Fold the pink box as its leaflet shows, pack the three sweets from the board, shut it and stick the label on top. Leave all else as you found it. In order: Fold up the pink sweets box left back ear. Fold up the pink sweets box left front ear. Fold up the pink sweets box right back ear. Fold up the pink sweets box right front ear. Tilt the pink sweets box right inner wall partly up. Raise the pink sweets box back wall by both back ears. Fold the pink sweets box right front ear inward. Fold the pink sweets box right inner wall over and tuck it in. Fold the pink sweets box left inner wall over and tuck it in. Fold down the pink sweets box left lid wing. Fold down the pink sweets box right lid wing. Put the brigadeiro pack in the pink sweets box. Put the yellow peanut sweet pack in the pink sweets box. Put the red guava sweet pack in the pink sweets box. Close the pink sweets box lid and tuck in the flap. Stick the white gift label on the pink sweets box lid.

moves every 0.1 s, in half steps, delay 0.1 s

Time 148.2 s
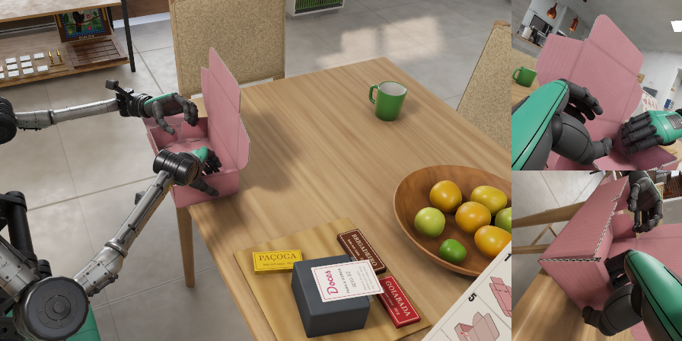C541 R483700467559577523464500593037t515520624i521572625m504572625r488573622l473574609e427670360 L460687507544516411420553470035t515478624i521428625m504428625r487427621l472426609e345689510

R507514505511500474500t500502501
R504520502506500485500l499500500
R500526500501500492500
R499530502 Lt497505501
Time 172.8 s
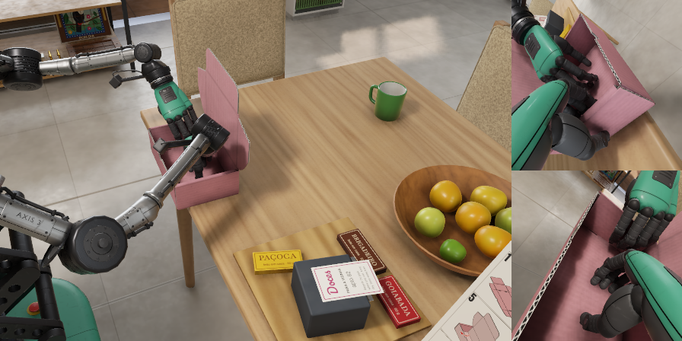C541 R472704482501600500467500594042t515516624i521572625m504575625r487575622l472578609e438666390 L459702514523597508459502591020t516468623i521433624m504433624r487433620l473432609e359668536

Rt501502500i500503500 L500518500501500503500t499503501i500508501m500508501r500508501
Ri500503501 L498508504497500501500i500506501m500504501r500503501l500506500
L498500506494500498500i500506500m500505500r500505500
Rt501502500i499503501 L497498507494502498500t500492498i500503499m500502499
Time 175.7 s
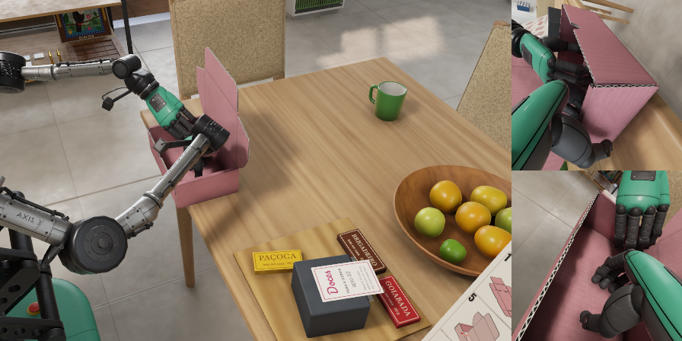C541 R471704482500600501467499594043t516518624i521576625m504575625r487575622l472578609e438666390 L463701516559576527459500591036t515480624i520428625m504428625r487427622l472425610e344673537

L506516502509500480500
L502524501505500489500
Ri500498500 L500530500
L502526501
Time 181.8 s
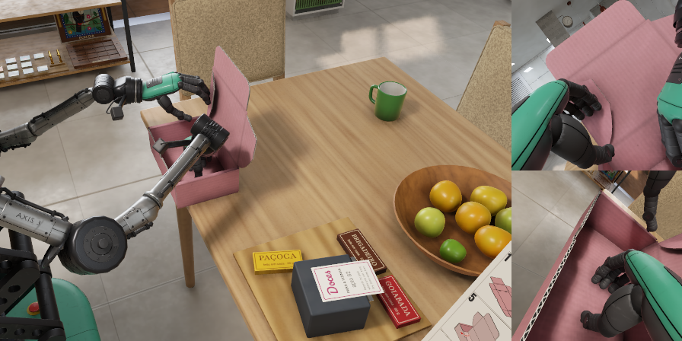C541 R471704482500600500467500594042t515519624i521576625m504575625r487575622l472578609e438666390 L471678511570571513431571487052t515487624i522420626m504420625r487419622l472417610e345692486

Rt499497500 L476502505500522500500
L466502509500536500500
L466502514500542500500
L473502519499542502500i499500499
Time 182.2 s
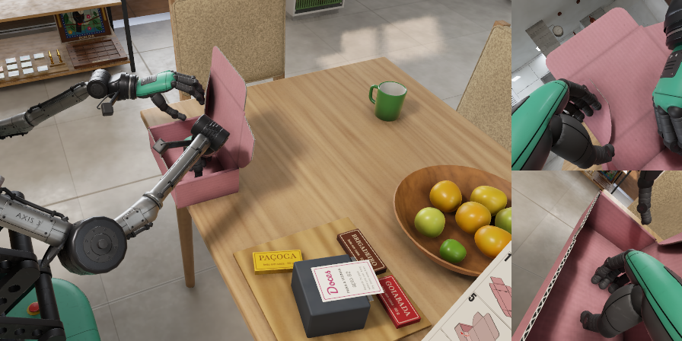C541 R471704482500600501467499594042t515518624i521575625m504575625r487575622l472578609e438666390 L465678512571570500430571501052t515487624i521419626m504420625r487419622l472417610e336690508

Rm500501500 L477504523499542502500e462424662
L483502525499542502500e474408650
Rm499501500 L485504531499538502500e487418609
L489504537499534502500e502456553
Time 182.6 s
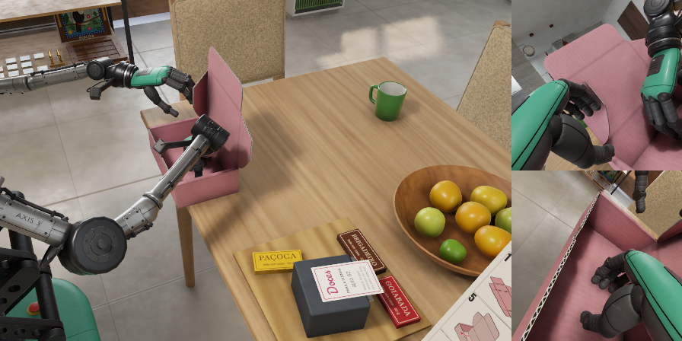C541 R471704482500600501467499594042t515518624i521575625m504575625r487575622l472578609e438666390 L461679516568571480432570521052t515487624i520419625m504420625r487419622l472417610e330675536

L493502536499536502500i501500501e521490511
Rt498498501m500501500 L491498537499538502500e530500502
L471492549502534505500e514486514
L456492553505524509500
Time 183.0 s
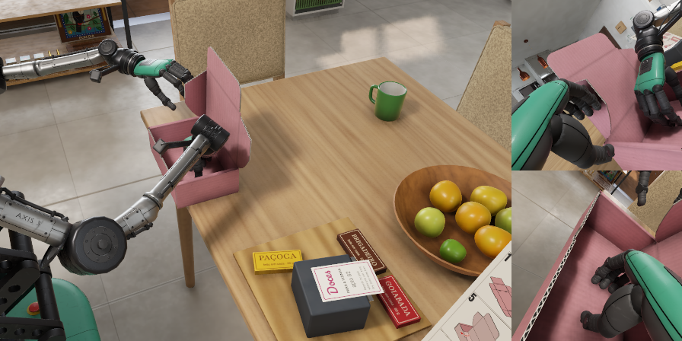C541 R471704482500600501467499594042t515518624i521575626m504576625r487575622l472578609e438666390 L458679522561571466438570535052t515487624i521419625m504420625r487419622l472417610e333673537

L467494536
hold
Ri501503500m500499500 L502502501499502502500
L504502500
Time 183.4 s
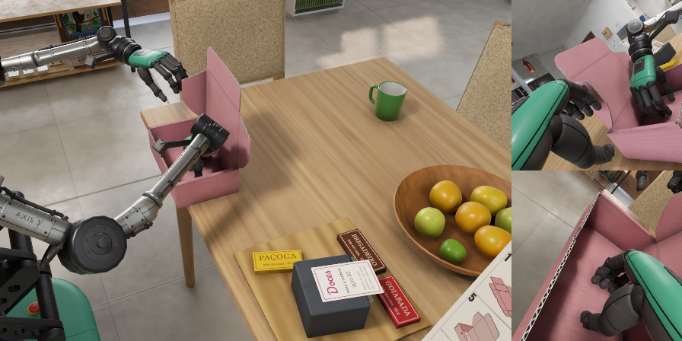C541 R471704482500600500467500594042t515519625i521575625m504576625r487575622l472578609e438666390 L452677528556574463438567541052t515487624i521419626m504420625r487419622l472417610e332670540

hold
R502504496t498497500 L498498495504500502500t500496500i500504500m500504500r500504500l500502500
R502466494 L481490477514502508500t500495500i500505500r500505500l500503500
R503424493t499497500 L468480458522504514500t500499500i500501500m500501500l500504500
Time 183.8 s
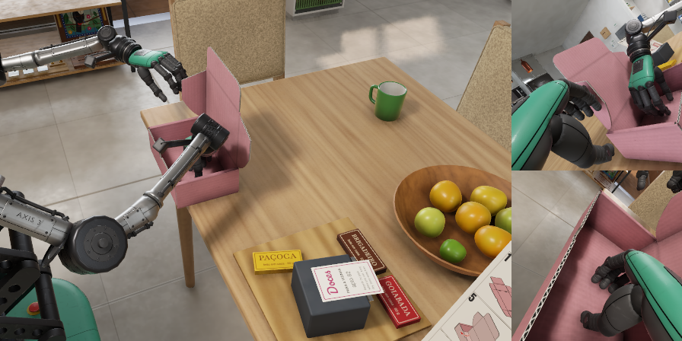C541 R472703481500600499467501594044t514517625i522578625m504575625r487575622l472578609e439666390 L451677526554577465437564544046t515484625i521422626m504423625r487422622l472419610e331669542

R505392489t501501500i500499500 L466478451528506516500t501490499i499505500m500502500
R505396478504502502500i499498500 L474482452528508516500t500499500i500501500m501500500
R513420460514506504500t501502500 L491492455525508517500t500491499i500506499m500503500
R523446440521510507500 L509500454525508517500t499503500i500499500m500501500
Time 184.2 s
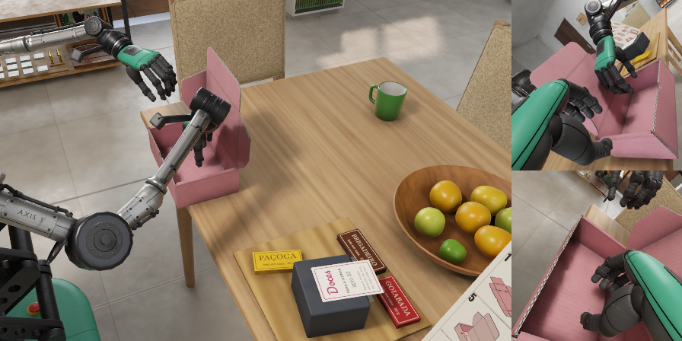C541 R472684478500600502468498595043t514517625i521576625m504575625r487575622l472578609e442661388 L445674518544587477434549557039t515479624i521425626m504424625r487424622l472421610e328662547

R532466418527514507500i500499500 L528504443525508517500t500503500i500499500
R537474403529514508500 L539506432525510517500m500499500
R540482395527512507500 L545512430525510519500
R543486399527512507500t500497500i500504500m500504500r500504500l500504500 L545516434525510517500
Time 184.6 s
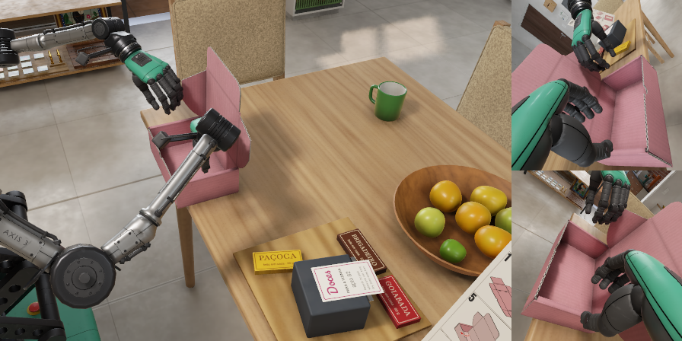C541 R480677460496597523478476595042t515518625i521575625m504575625r487576622l472578609e437664369 L452676505530595493433527569042t515481624i521425625m504425625r487424622l472421610e346660547

R546488411529514508500t500495500i500505500m500505500r500505500l500505500 L541522448524512515500
R550492421530518506500 L536530461523516512500
R555494436531518504500 L531544474523518512500
R558496449532520502500 L527556481520518510500
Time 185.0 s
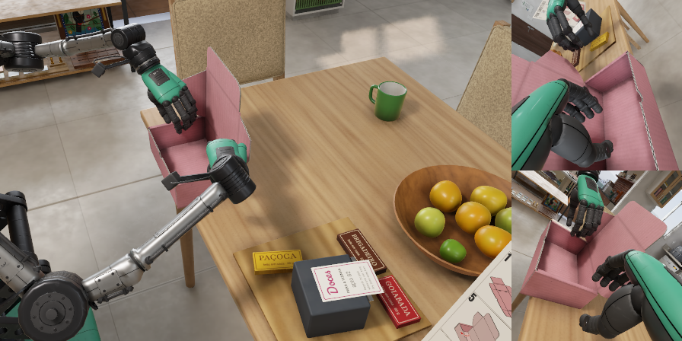C541 R490674444496590544490456589051t514513625i521580625m504580625r487580622l472582609e431666359 L460683497520598506439507579042t515482624i521425625m504424625r487424622l472421610e362660542

R559498462532520502500 L521570487511512509500
R560500475530520502500 L514578493506506507500
R557502498528520501500 L508584497500502504500
R554508521526518500500 L505576498498502504500
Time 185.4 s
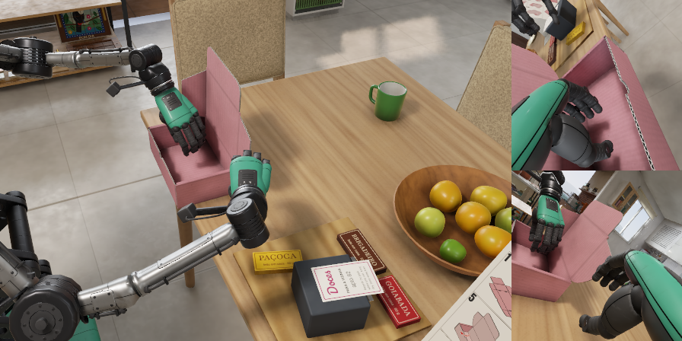C541 R503673440503578563502437578052t514513625i521580625m504580625r487580622l472582609e429670362 L463698495515598511443499582042t515482624i521425625m504424625r487424622l472421610e366662537

R558518548520514500500 L502562501
R555524560512508498500 L502542501
R533516544 L500520500
hold
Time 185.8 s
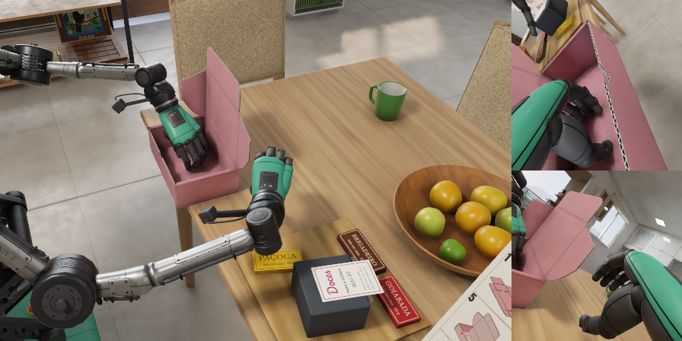C541 R512676449507571570507429571052t514513625i521580625m504580625r487580622l472582609e432670371 L463705495515598509444500583041t515482624i521427625m504424625r487424622l472421610e366665535

hold
Li500497501
R498502506 L498516504
R487504525
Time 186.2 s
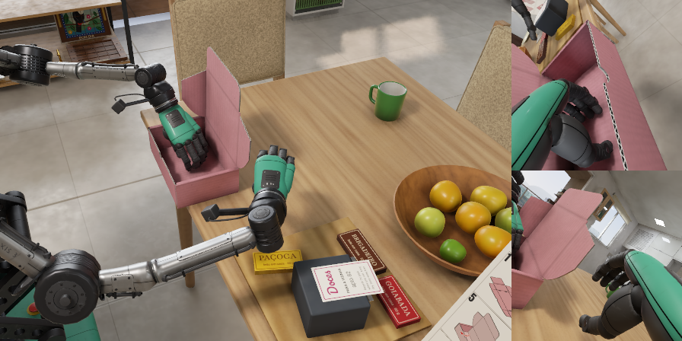C541 R512676450507571570507430571052t514513625i521580625m504580625r487580622l472582609e433670373 L463705495515598509444501583041t515482624i521427625m504424625r487424622l472421610e366665535

R472506540 L498518504i500496501
R461506536
R454502517 Li500495501
R448502495 Lt501500501
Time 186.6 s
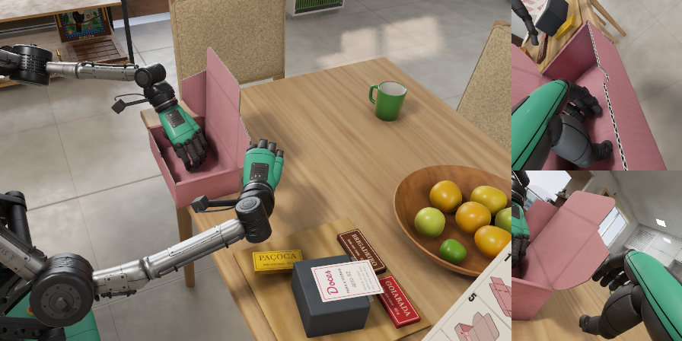C541 R505677456507571570507430571052t514513625i521580625m504580625r487580622l472582609e428674372 L463705495515598509444501583041t515482624i521426625m504424625r487424622l472421610e366665535

R444502488502500501500e458520456
R442500499 Li501494502
R441500516
R446500531500500500500i501502500 Li501493501
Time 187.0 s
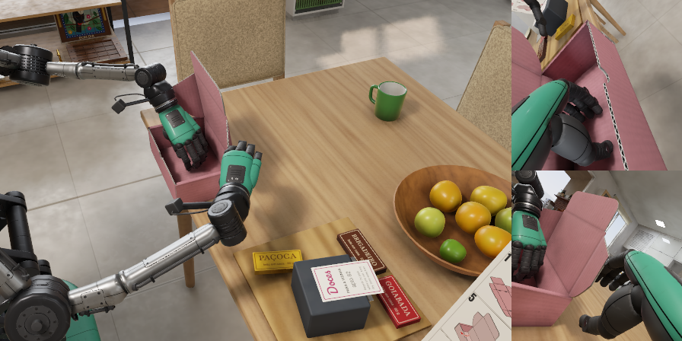C541 R494677455508571570507429570051t514513625i520579625m504580625r487580622l472582609e420678365 L463705495515598509444501583041t515482625i521427625m504424625r487424622l472421610e366665535

R453502539500506500500
R464502539500520500500i502504500 Li500492501
R473502534500532500500
R479502530500536500500i502504500 Li500492501
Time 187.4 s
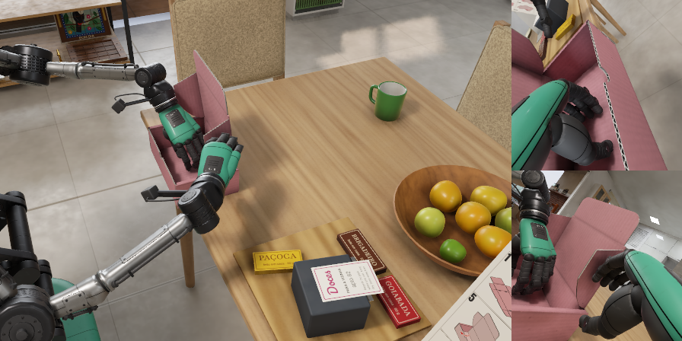C541 R486677461517571568516430569051t514513625i521579625m504580625r487580622l472582609e413681362 L463705495515598509444501583040t515481625i521426625m504424625r487424622l472421610e366665535

R481502529500536500500 Lt501501500
R485502531500536500500i501504500
R488500534500538500500 Li501491501
R493500536500538500500 Lt501502499
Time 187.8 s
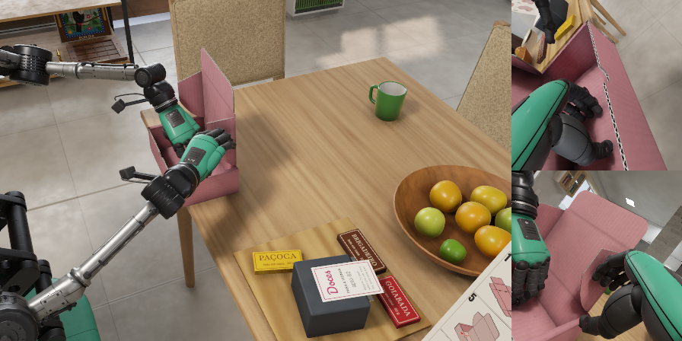C541 R483677467533571562534430563052t514513625i522581625m504580625r487580622l472582609e404686365 L463705495515598509444501583040t515481625i521426625m504424625r487424622l472421610e366665535

R502500538500538500500
R509502536500538500500i500502501e434532605 Li501490501
R515502537498540499500e441520605 Lt499500500
R519504536498540499500e449508606
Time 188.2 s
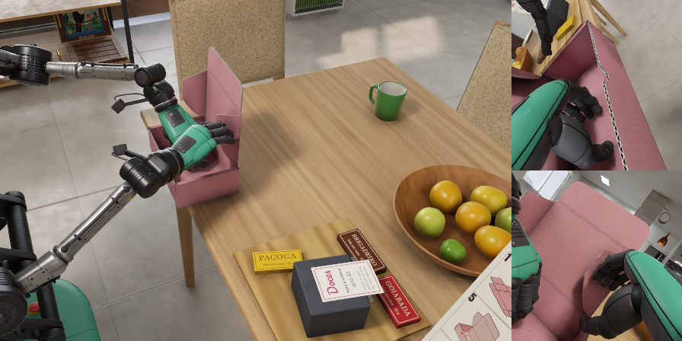C541 R484677473549571551549429551053t514513625i522582626m504580625r487580622l472582609e391693385 L463705495515598509444501583043t516483624i521425625m504424625r487424622l472421610e365665535

R522504535498534499500i499501500e456500599
R517504522500520500500i499500500e476496562
R507502505500504500500e495498513
R494502482500484500500e522502447
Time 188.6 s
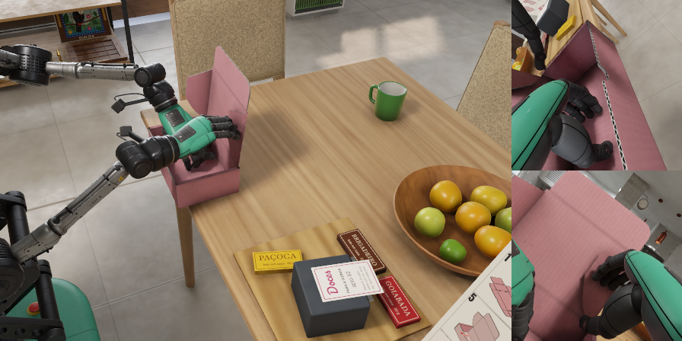C541 R486677478556570544556429543052t514513625i521581626m504580625r487580622l472582609e386692397 L463705495515598509444501583042t515482624i521425625m504424625r487424622l472421610e365665535

R485502468497468501500e551500394
R488504462497460501500
R493502465499458502500
R499502465502458501500
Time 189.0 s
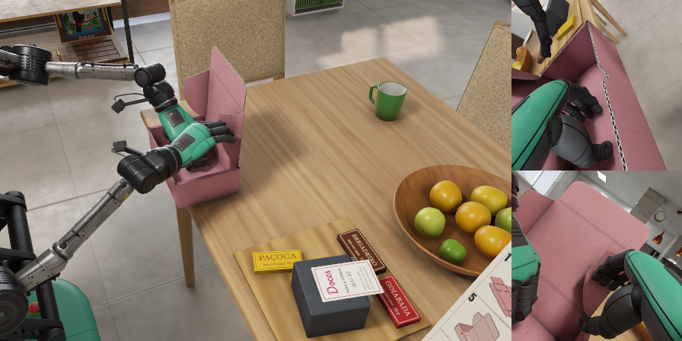C541 R483677471544571555543429556052t514513625i521581626m504580625r487580622l472582609e398690373 L463705495515598509444501583042t515482624i521425625m504424625r487424622l472421610e365665535

R503502467502460501500i500500499
R512504466499462502500e588414394
R520504467498462504500e565432438
R526502470498462504500e543462481
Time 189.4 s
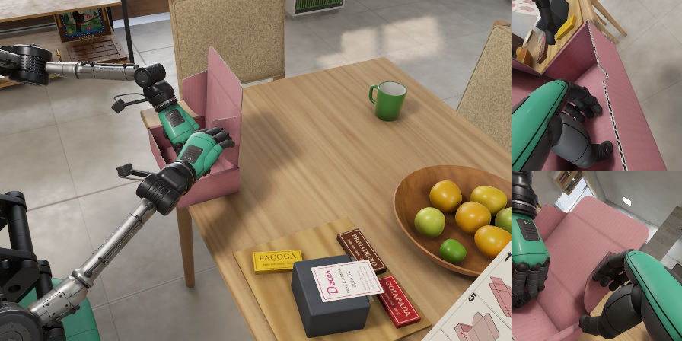C541 R484678465527571565527430566052t514513625i521580625m504580625r487580622l472582609e415675353 L463705495515598509444501583042t515482624i521425625m504424625r487424622l472421610e365665535

R524498469499462502500e528486505
R517496449495466502500e519486497
R513492432492474503500e513478479
R509492447493486501500i500500501
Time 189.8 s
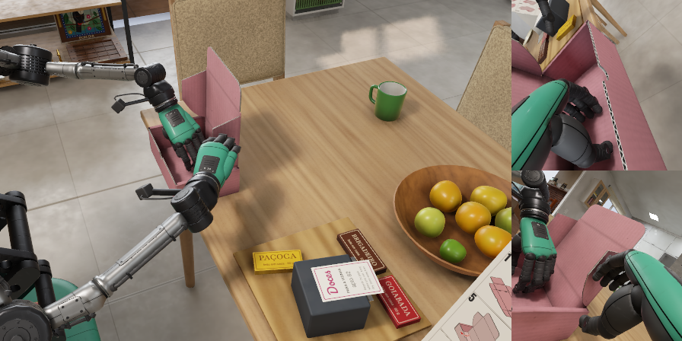C541 R486676455511573567511432572052t514513625i521581625m504580625r487580622l472582609e419671351 L463705495515598509444501583042t515482624i521425625m504424625r487424622l472421610e365665535

hold
Li501490500
R502504501499500502500
hold
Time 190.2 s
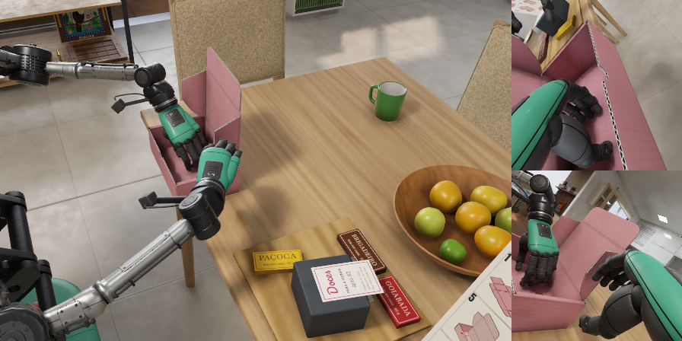C541 R486676452510574566510433574052t514513625i521581626m504580625r487580622l472582609e419670350 L463706495515598509444501583042t515482624i521424625m504424625r487424622l472421610e365665535

R493502501497500501500t501504500i500496500m500495500r500495500l500497500 L500502500t500497501i500501501m500504500r500505500l500503500
R466500509493502501500t501510500i500490500m500490500r500490500l500491500 L504464502t500496501i500507501m500505500r500506500l500508500
R441500516490502502500t500512500i500488500m500488500r500488500l500489500 L504422502t500496500i500506500m500505500r500506500l500504500
R428500517488502502500t500503499i500497499m500499499r500494500l500493500 L499392502t500495500i500506500m500505500r500504500l500503500
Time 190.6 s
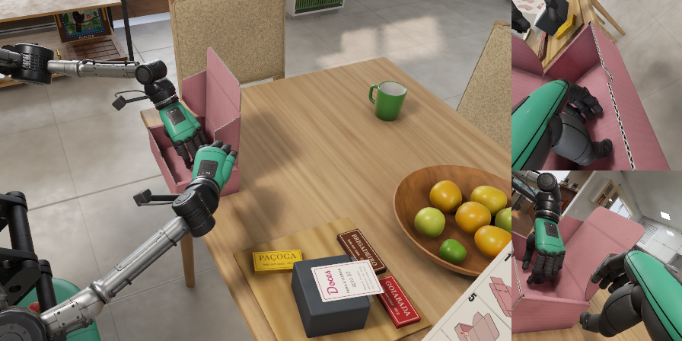C541 R481677454509577563511436576035t515521625i521572626m504571625r487571622l472574610e418669346 L464699496514599510444500583034t515478625i521429626m504429625r487430622l472427610e367663536

R425502514488504502500t501513497i500493498m500496499r500497500l500496500 L484400502496496498500t500496499m500501500l500503500e503466525
R425504514488504502500t500503500i500497500m500498500 L470428505489490495500t501483496i500508498m500503499e473484528
R427506515488502504500 L456456507482484492500t500498500i500502500m500501500
R429508514486502503500t500505499i500497500 L440476508475480492500t501492499i500505499m500503500
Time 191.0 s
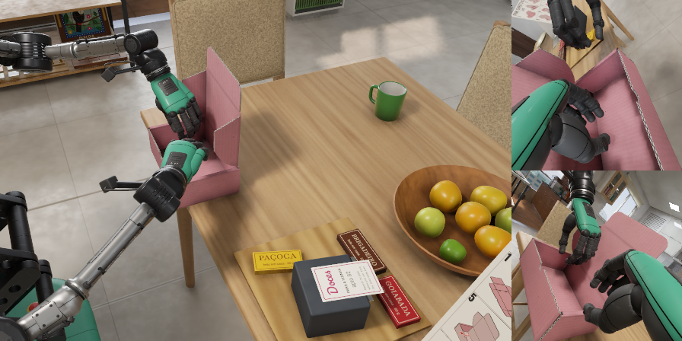C541 R465678456510582556514443581026t515527624i521567625m504568625r487568622l472571610e416663339 L459683496517598504439507579018t515467623i521435624m504432625r487432622l472430610e362659542

R428512511486502503500t500499500i501500500 L429486505473476491500t500507502i500498501m500500501
R429516509486502503500i500501500 L424494501473476491500t500505501
R432524508486500503500 L418504494474476489500
R437532506486500503500 L411520484474476489500
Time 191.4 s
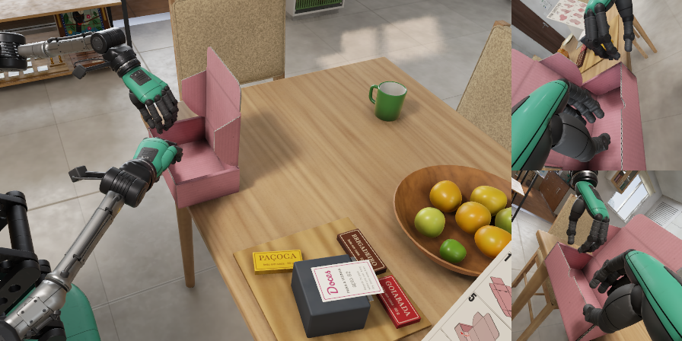C541 R451681458509588547516452586026t515527624i521567625m504568625r487568622l472570610e414662337 L444681496525596490428525565025t515473624i521433625m504432626r487432622l472430610e341662547

R446544505488500504500 L412536478476476490500i500499500
R465554505490500502500 L427552478478478491500
R483566504493500501500 L451570482482482492500
R497572503 L478590491
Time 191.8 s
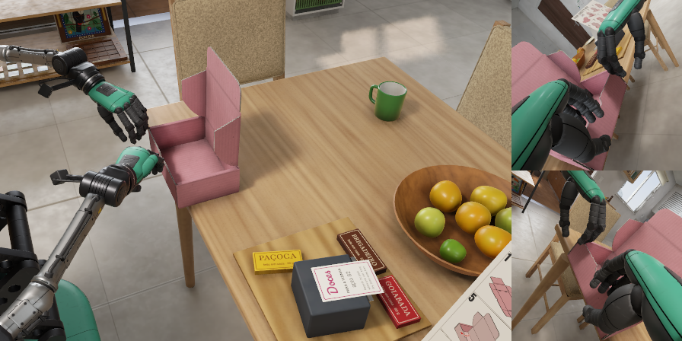C541 R443692459508591541517459589026t515526624i521567625m504568625r487568622l472570610e410666338 L429690491534592480422540548026t515474624i521433625m504432626r487432622l472430610e318660546

R510564502497500501500 L503586497
R535536499 L533552499500500500500
R555510499500498500500 L553516498
R564500497 L564500498
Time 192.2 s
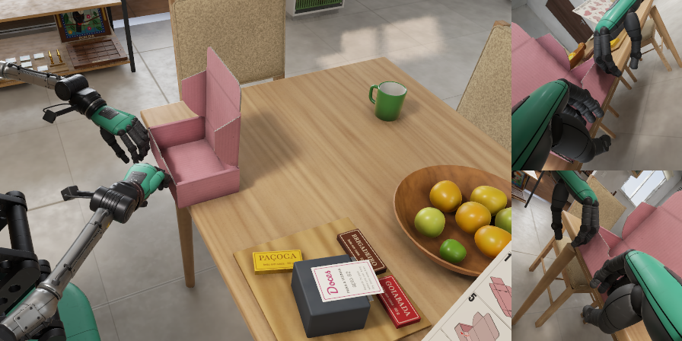C541 R449700459508591540516460590026t515526624i521567625m504568625r487568622l472570610e412666340 L434702490535591479421541546026t515474624i521433625m504432626r487432622l472430610e321666542

R564500497 L562500498
R564500497 L562500498
R564498498 L562498498
R564500498 L564498498500498500500l500500499
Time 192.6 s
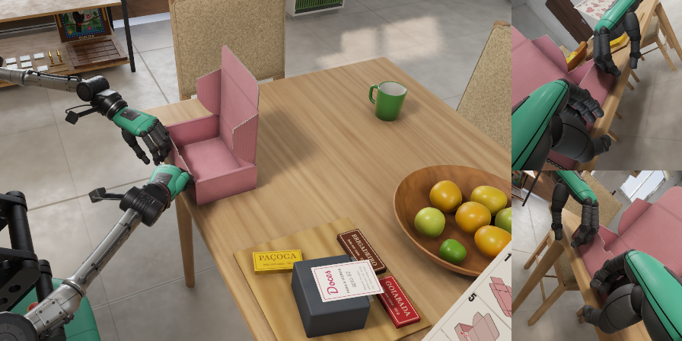C541 R462700458507591540516460590026t515526624i521567625m504568625r487568622l472570610e418666343 L447702490535592479421540546026t515474624i521433625m504432626r487432622l472430610e333672539

R555500499 L553498498
R530500500 L530498500
Ll500499500
hold
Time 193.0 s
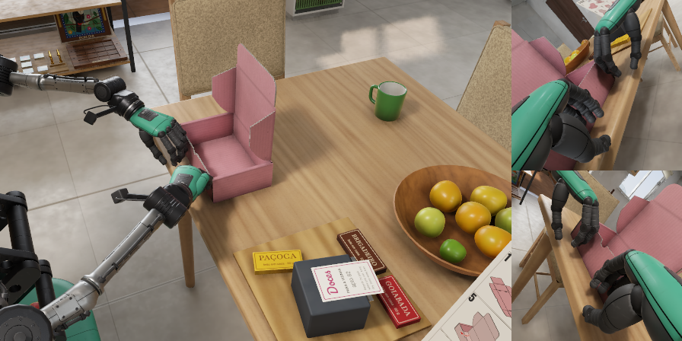C541 R469701458507591540516459590026t515526624i521567625m504568625r487568622l472570610e420666346 L454702490535592480421540546026t515474624i521433625m504432626r487432622l473431609e340673537

hold
hold
R501500498
L498500499
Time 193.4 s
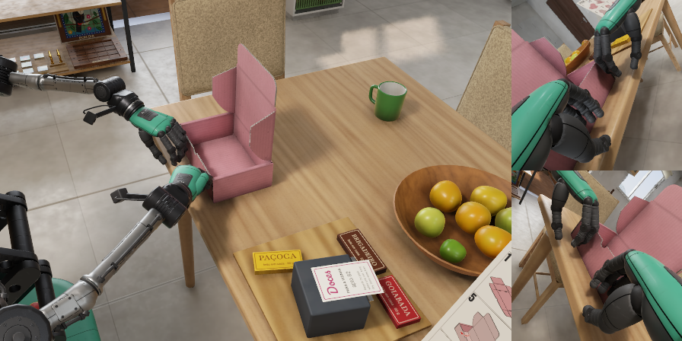C541 R469701458507591540516459590026t515526624i521567625m504568625r487568622l472570610e420666346 L454702490535592480421540546026t515474624i521433625m504432626r487432622l473430609e339673537

R498498499
hold
hold
hold
R487472479497504501500t500495500i500505500m500505500r500505500l500505500 L460480513
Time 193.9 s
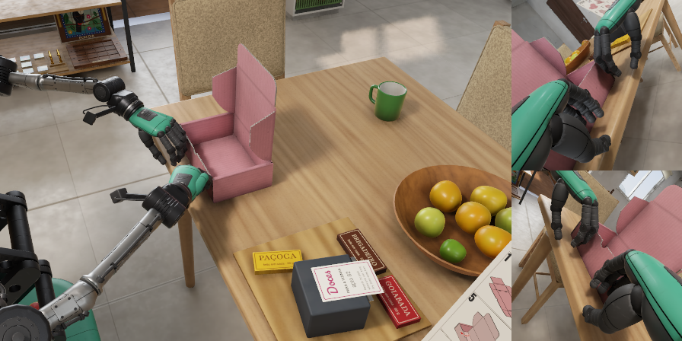C541 R469700458507591540516459590026t515526624i521567625m504568625r487568622l472570610e420666345 L454702490535591480421540546026t515474624i521433625m504432626r487432622l473430609e339673537

R475444461495508502500t500489500i500511500m500511500r500510500l500510500 L423462528500496500500
R483430458492518503500t500485500i500515500m500515500r500515500l500515500 L414450555503486503500
R501436468489528506500t500485500i500515500m500515500r500515500l500514499e498470473 L433450576503476508500
R520442467486534507500l500509499 L462452597502472510500
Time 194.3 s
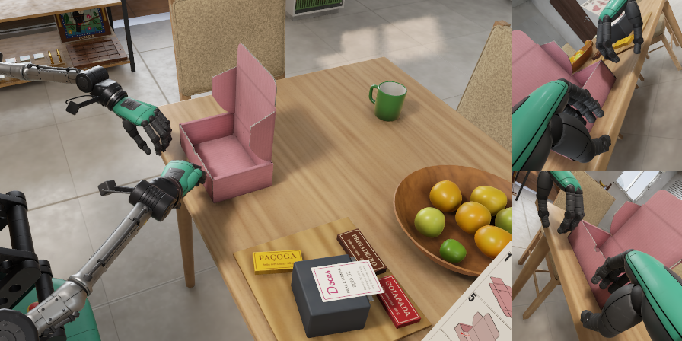C541 R466690451509593535525463590051t515514624i521580625m504581625r487581622l472584610e419658337 L441694498535592483418539541026t515474624i521433625m504432626r487432622l473430609e324664544

R529448462484534508500 L484456606501472509500
R536450455484534506500 L501460611503476508500
R541452450486534507500 L515466610503478508500
R548458442486534507500 L530470610502480505500
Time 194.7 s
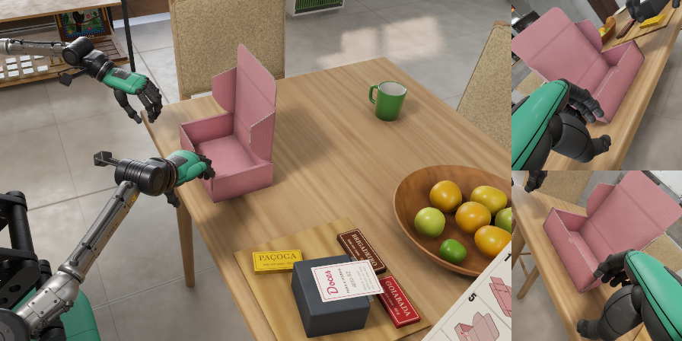C541 R473680443512597523548474584066t515507624i521587625m504587625r487588622l472590609e421653335 L438686519532594491409534526026t515474624i521433625m504432626r487432622l473430609e319655550

R551468441486532507500 L535476602502482505500
R536480461490522504500 L527484565
L511494526
hold
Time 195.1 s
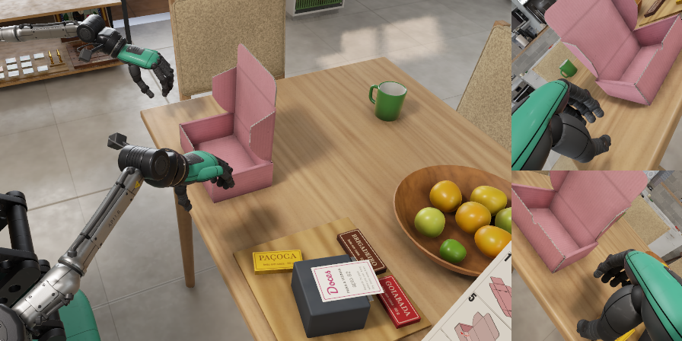C541 R481674433511599513564483575066t515507624i521587625m504588625r487588622l472590609e423649334 L443682536530595494406531517026t515474624i521433625m504432626r487432622l473430609e323654551

R498500499
hold
hold
hold
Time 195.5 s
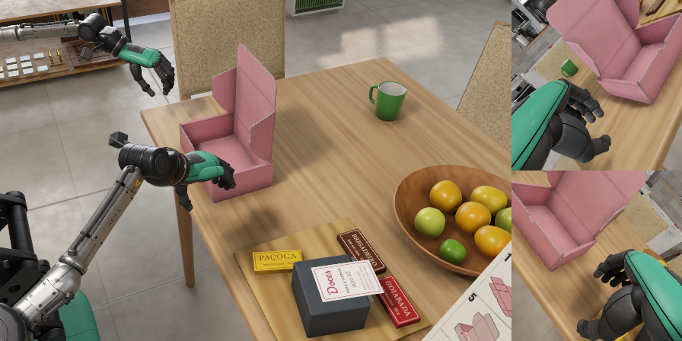C541 R481674433511599513564483575066t515507624i521587625m504588625r487588622l472590609e423649334 L443682536530595495406531517026t515474624i521433625m504432626r487432622l473430609e323654551

hold
L497498501 B500499501
L497498503 B501497501
L497500503 B502496502
L497500501 B502495502
